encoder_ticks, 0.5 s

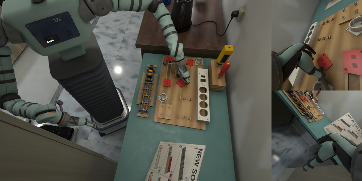R joints 34 29 -38 101 75 -82 12, 439 -49 109, 0 0 -100, 47 88 0, 81, tips 13 -10 103, 18 89 104, 3 90 105. L joints -5 75 -20 89 61 -35 42, 377 554 39, 0 0 -100, -97 -25 0, 33, tips 13 -8 94, 13 -71 95, 5 -36 62. Torso joints 370. Base. Camera 769 163 819, -50 12 -86, 38 92 -9
2437,2373,1615,3199,2897,1117,2187,81,13,-10,103,18,89,104,3,90,105,1986,2897,1821,3066,2742,1648,2527,33,13,-8,94,13,-71,95,5,-36,62,370,0,0,2048

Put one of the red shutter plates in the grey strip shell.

2437,2372,1615,3198,2897,1117,2187,81,13,-10,103,18,89,104,3,90,105,1994,2887,1812,3049,2741,1656,2513,36,13,-6,94,13,-73,94,5,-37,63,370,0,0,2048
